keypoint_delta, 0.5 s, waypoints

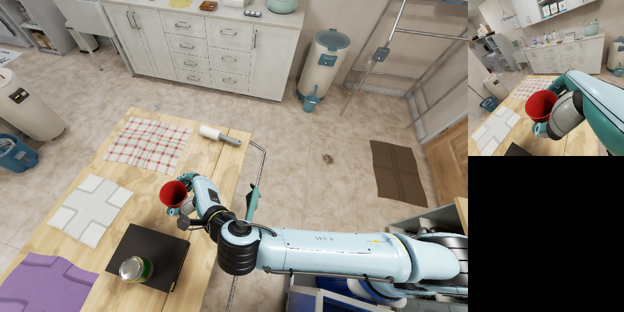R -160 538 198, -76 64 10, 13 -1 99, 61, tips 19 15 148, 25 94 149, 5 93 149, -15 87 145, -33 90 130. Camera 817, 1 85 52, 100 -1 0

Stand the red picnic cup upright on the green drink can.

R459489398507500492489501464t501512499i500492500m500496499r500501500l500501500
